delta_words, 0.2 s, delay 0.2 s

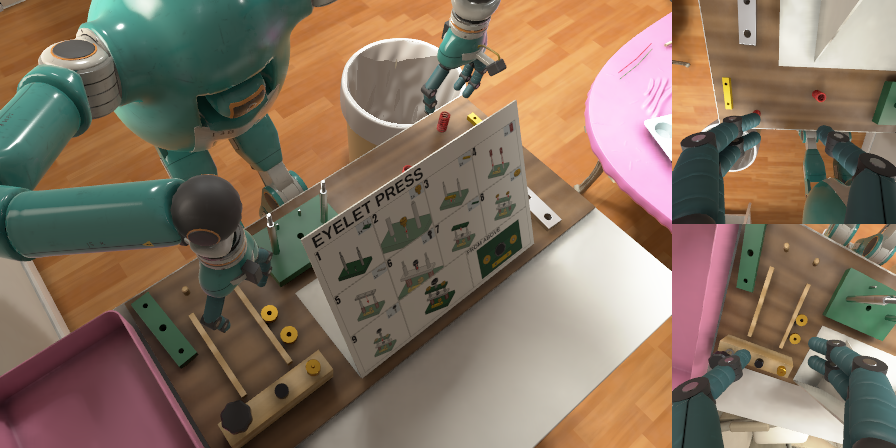R -131 699 290, 0 100 1, 46 0 89, 63, tips 0 -46 146, 12 35 147, -12 35 147. L 208 700 679, 0 100 0, -80 0 -60, 62, tips 0 46 146, 12 -34 147, -12 -34 147. Base. Camera 900, 0 86 51, 100 -1 0

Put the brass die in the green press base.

R right 20 down 26 near 29 ccw 13 close 26t500518500i500490500m500490500 L right 27 down 32 away 26 tipaway 0 close 26t500482500i500510500m500510500 B500500500
